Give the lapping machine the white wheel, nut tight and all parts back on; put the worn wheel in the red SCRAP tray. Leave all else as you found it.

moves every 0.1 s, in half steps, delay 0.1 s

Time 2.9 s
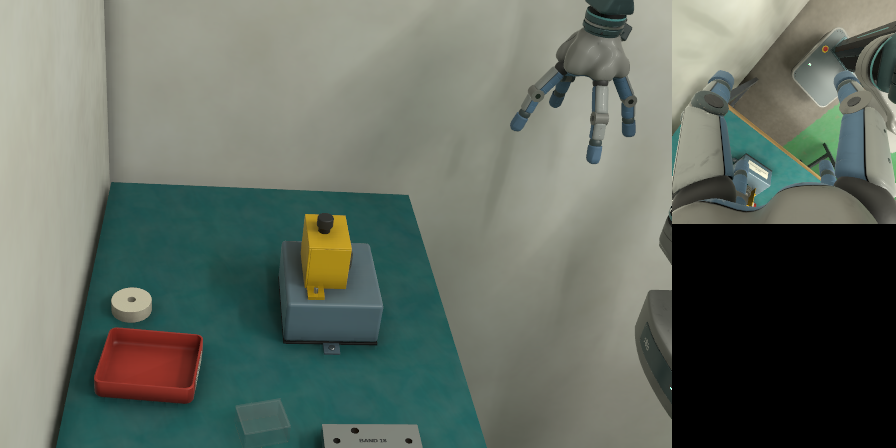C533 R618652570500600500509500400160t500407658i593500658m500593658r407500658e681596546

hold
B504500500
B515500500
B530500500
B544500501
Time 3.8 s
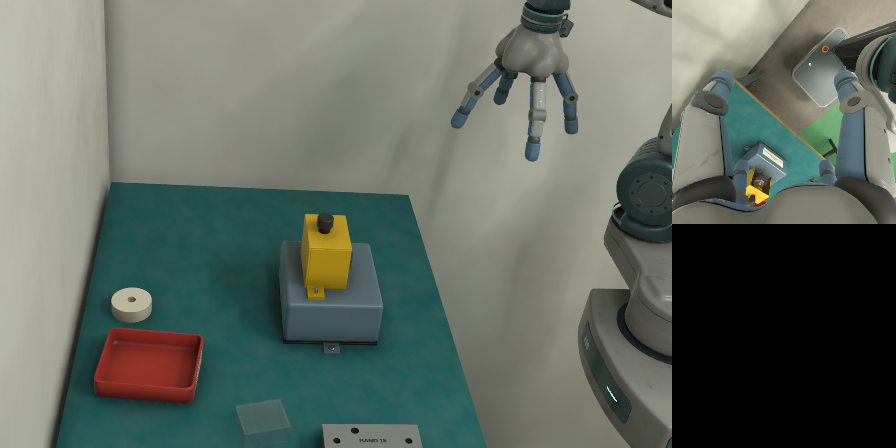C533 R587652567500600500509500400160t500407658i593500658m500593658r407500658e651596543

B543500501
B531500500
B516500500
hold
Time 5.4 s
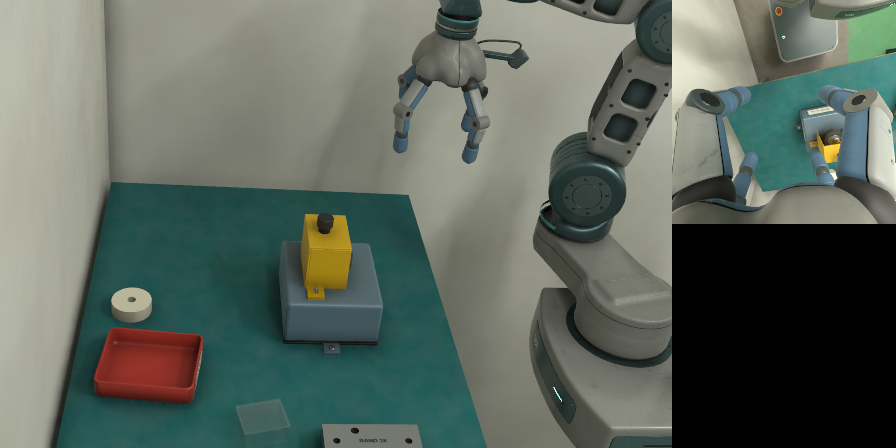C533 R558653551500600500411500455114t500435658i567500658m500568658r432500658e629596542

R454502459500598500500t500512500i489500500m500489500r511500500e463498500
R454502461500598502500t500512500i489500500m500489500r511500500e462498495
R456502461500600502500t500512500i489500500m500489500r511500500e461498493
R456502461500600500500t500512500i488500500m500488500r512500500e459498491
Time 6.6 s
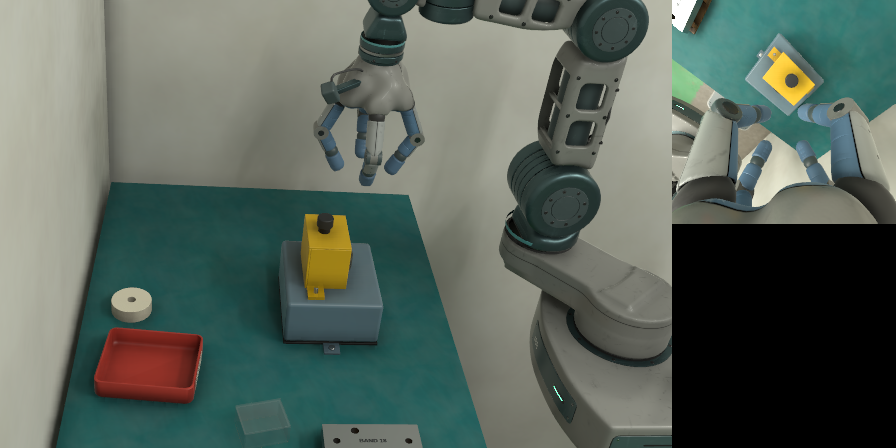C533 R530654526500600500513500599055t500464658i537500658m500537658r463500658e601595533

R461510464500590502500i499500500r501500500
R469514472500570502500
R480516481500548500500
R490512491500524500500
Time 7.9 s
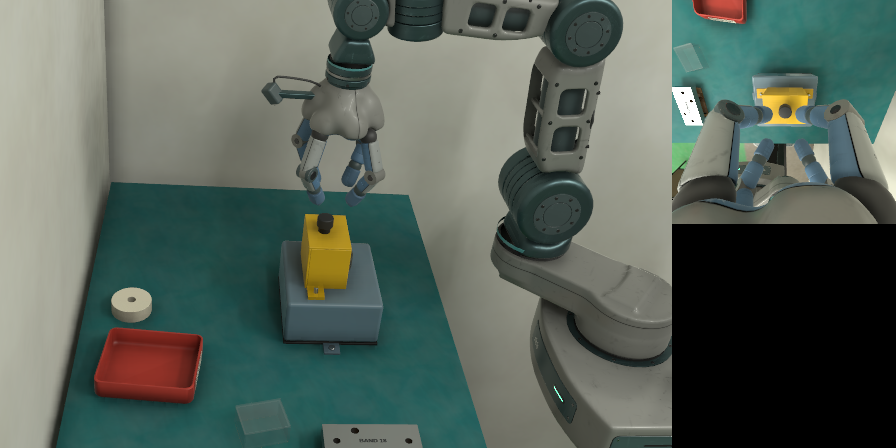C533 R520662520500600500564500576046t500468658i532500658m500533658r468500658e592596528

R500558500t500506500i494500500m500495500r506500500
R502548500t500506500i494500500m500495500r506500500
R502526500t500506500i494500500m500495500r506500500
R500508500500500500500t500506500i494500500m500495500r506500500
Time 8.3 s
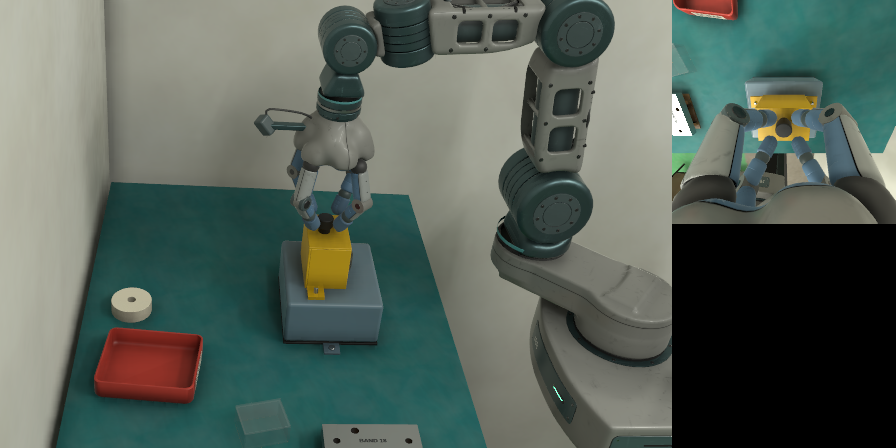C533 R520674521500600500564500576033t500475658i526500658m500527658r475500658e591596528

Rt500506500i494500500m500495500r506500500
R500500500t500506500i494500500m500495500r506500500
Rt500506500i494500500m500495500r506500500
Rt500500499i499500499m500495500r501500499
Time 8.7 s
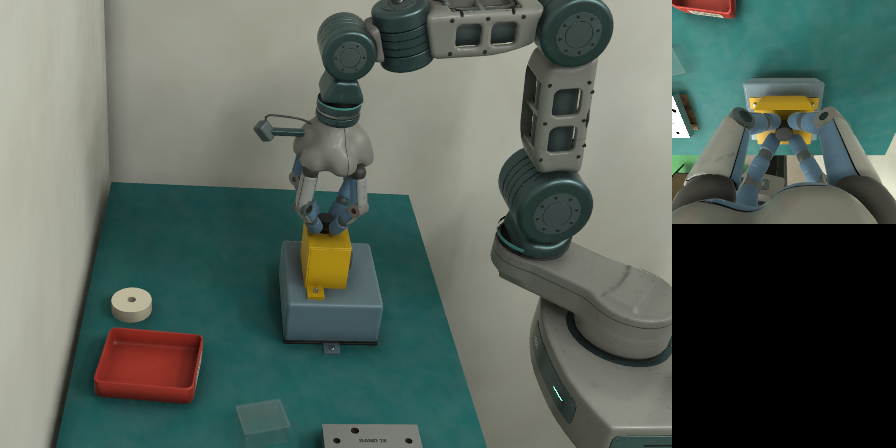C533 R520674520500600500564500576021t500481658i520500658m500522658r480500658e591596528

Rt500503498i496500498m500498499r504500498
Rt500509496i488500494m500490495r512500494
Rt500515494i480500490m500483491r521500490
R500498500t500517491i475500486m500478487r525500486
R500488500
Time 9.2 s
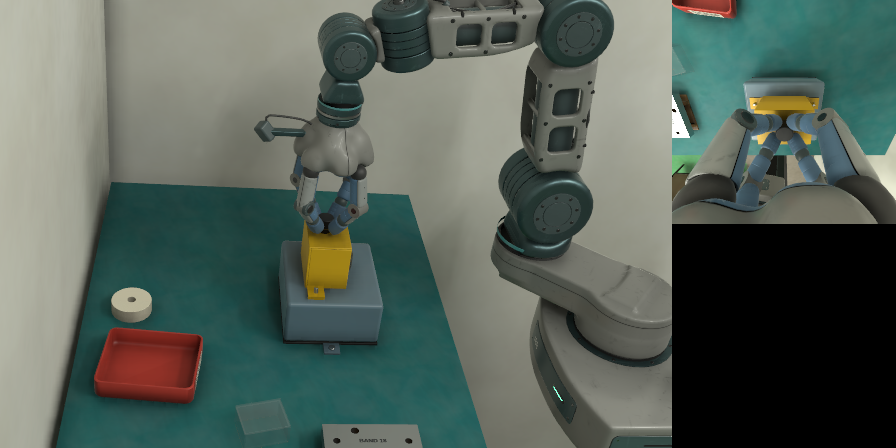C533 R520674520500600500564500576018t500483658i518500658m500520657r482500658e591596528

R500474500
R500448500
R499428504
R496420528
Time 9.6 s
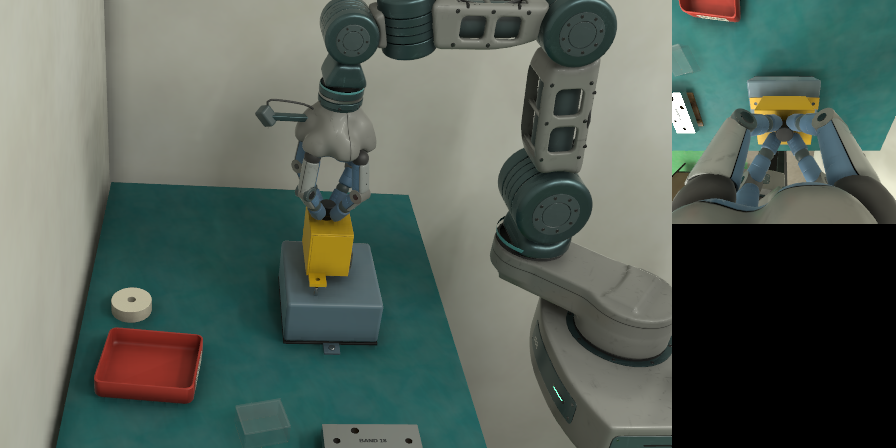C533 R520664521500600500564500576017t500483657i518500658m500520657r482500658e592595528

R491428555
R488454588
R485484603e480508534
R485504611
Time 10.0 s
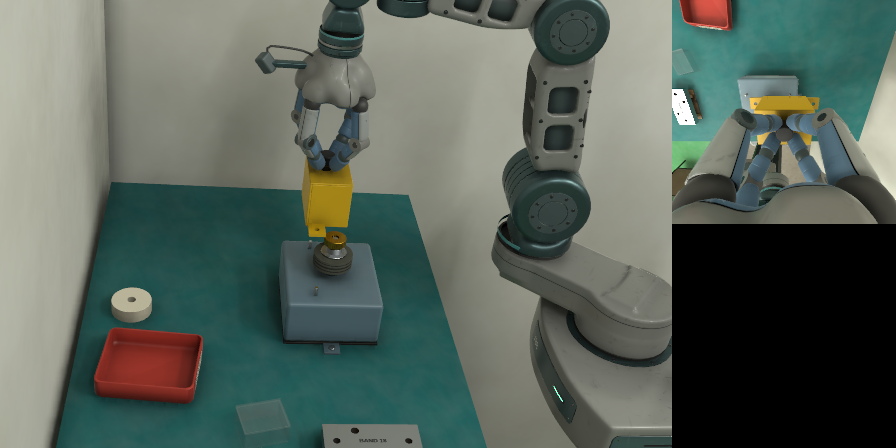C533 R518654537500600500565500576017t500483657i518500658m500520657r482500658e589596532

R485516611
R485534603
R485554593
R488576577
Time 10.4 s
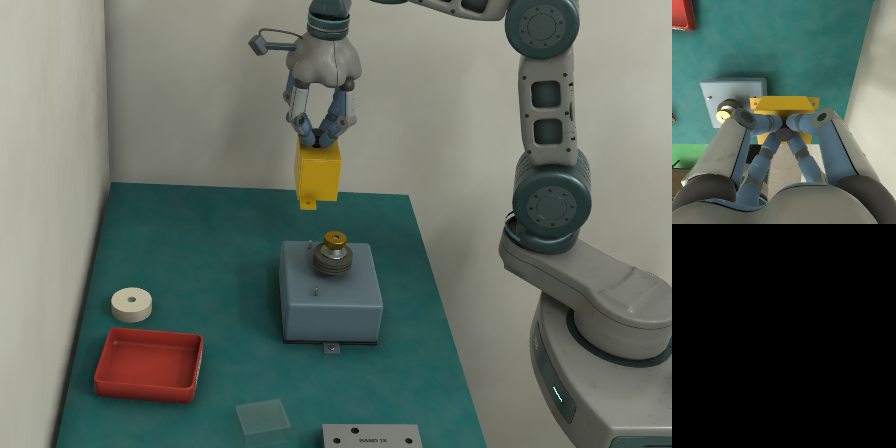C533 R514661559500600500564500576017t500483657i518500658m500520657r482500658e584599540

R493592558
R494602534
R498602518
R499586506e488510516
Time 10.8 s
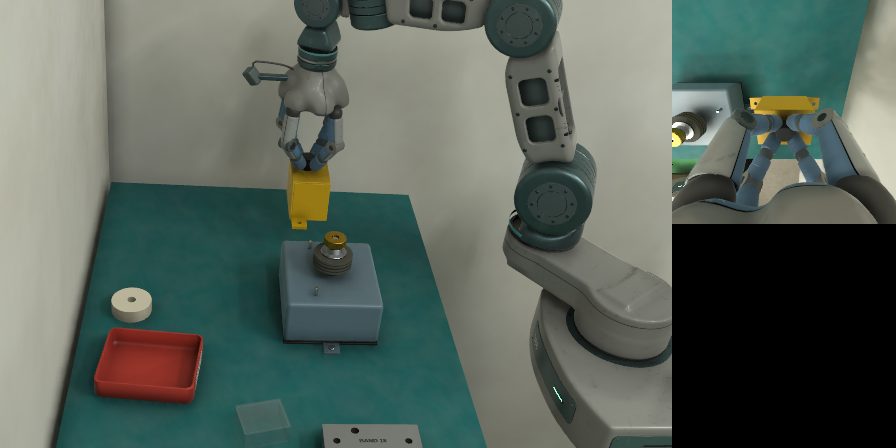C533 R513681568500600500565500576017t500483657i518500658m500520657r482500658e580601545

R500566500
R500546498
R500532498
R500516498
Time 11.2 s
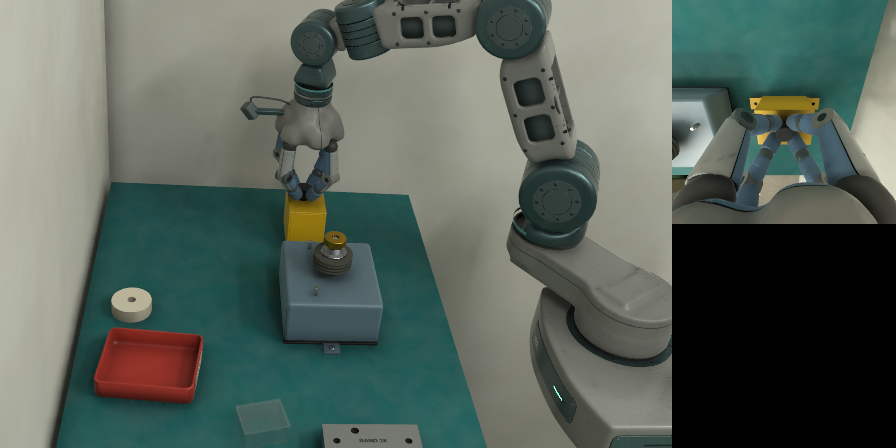C533 R513692568500600500564500576017t500483657i518500658m500520657r482500658e578603547

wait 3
Rt500508496i488500494m500489495r513500494
Rt500499500i499500500m500499500r499500500
Rt500498500i502500500m500502500r498500500
Rt500496500i504500500m500504500r496500500
Rt500490499i510500499m500511499r490500499
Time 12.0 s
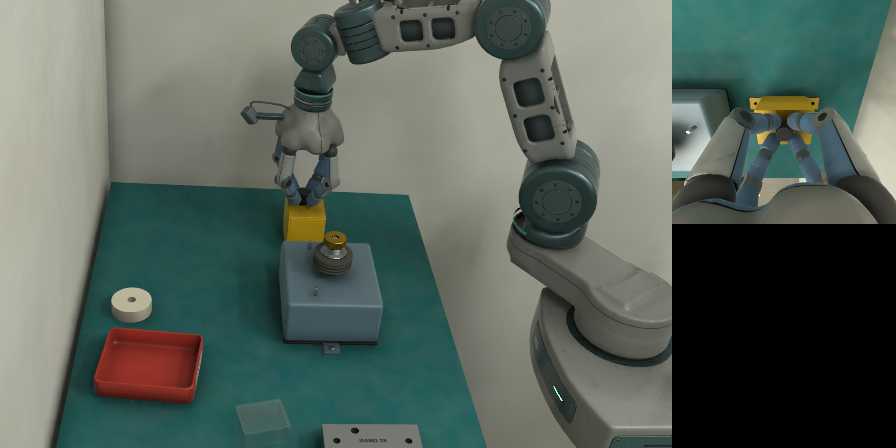C533 R513693568500600500564500576023t500480658i520500658m500522657r479500658e578603547

R500496500t500485499i514500499m500515499r486500499
R500478500t500489500i511500500m500509500r490500500
R500454498t500495500i505500500m500503500r495500500
R502426490500506500500m500499501
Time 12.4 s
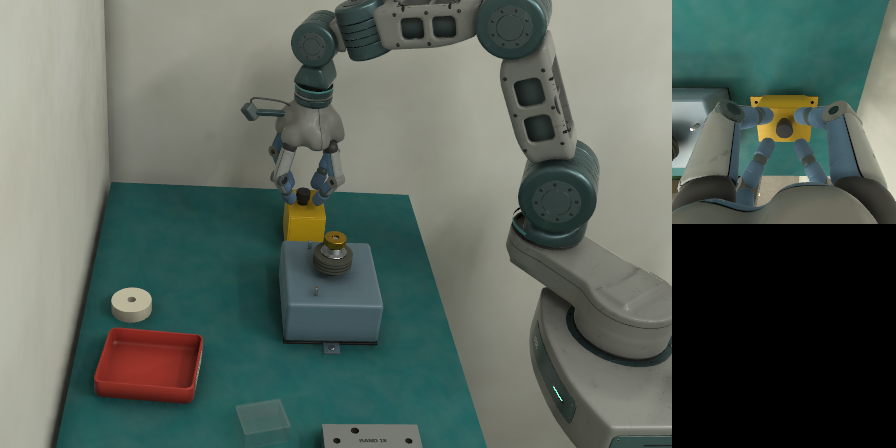C533 R513688567500600500564500576047t500467657i532500657m500533657r467500658e579602546

R505412477500516500500
R511420451500534500500
R517440424500552500500
R522462404500564498500
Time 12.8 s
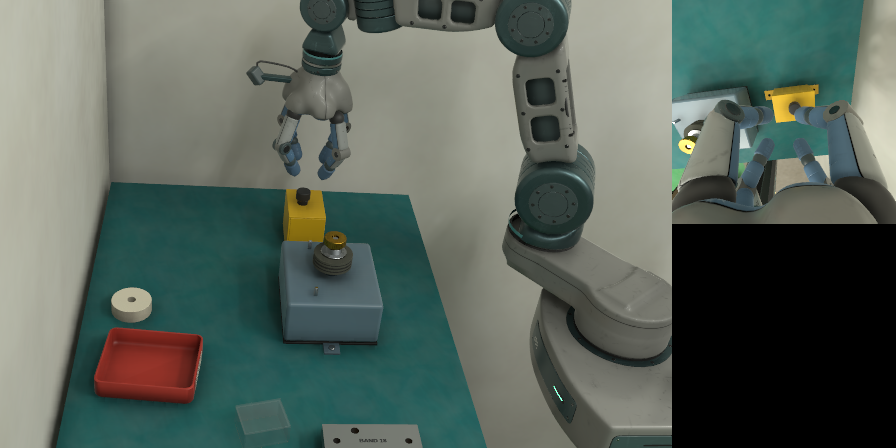C533 R515672558499600500580501560046t500467657i532500657m500533658r467500658e585598539

R526480397498570498500e534488459
R526492395498572498500e533490462
R524498403500568500500e528492457
R515502424500552500500e515494436
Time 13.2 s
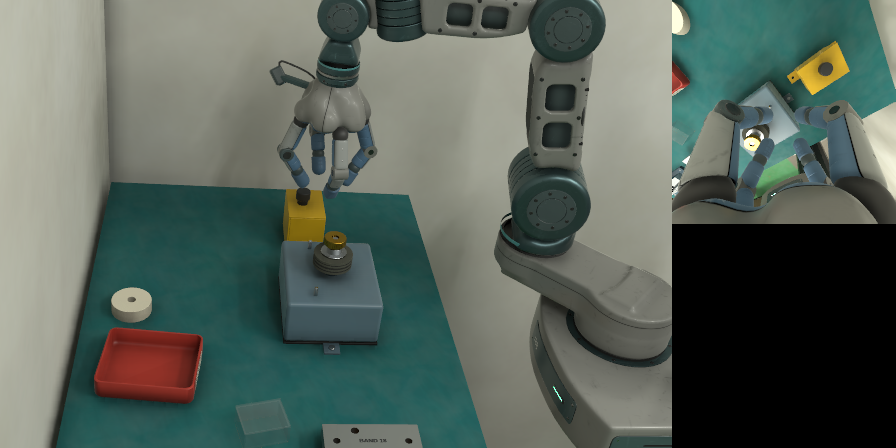C533 R521669537499600501599500514046t500467657i532500657m500532658r467500658e592596530

R510504449498534500500e503498416
R507506463498526498500e497498407
R508506465500524498500e493500406
R510506465500524498500e493500406
